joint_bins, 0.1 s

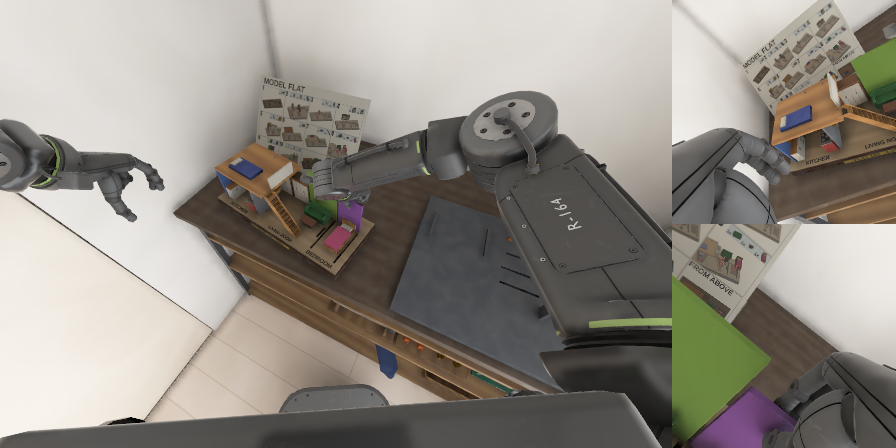R joints 97 8 -126 83 64 -75 127, 590 -71 132, 6 -2 -100, 75 -66 6, 2, tips 13 31 104, 20 45 106, 5 46 105, -9 36 47, -18 35 43. L joints 108 86 -94 129 79 -69 36, 441 312 329, 0 0 -100, -99 17 0, 60, tips 13 -3 105, 20 -75 105, 5 -75 105, -8 -33 56, -18 -33 50. Torso joints 757. Base. Camera 129 -3 640, 61 -4 -79, -6 -100 0

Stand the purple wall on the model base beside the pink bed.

128 128 128 128 128 128 128 0 127 119 131 129 133 131 128 131 130 128 128 128 128 128 128 128 128 128 128 128 128 128 190 128 128 128 128 128 128 128 128 128 128 128 128 128 128 128 128 128 128 128
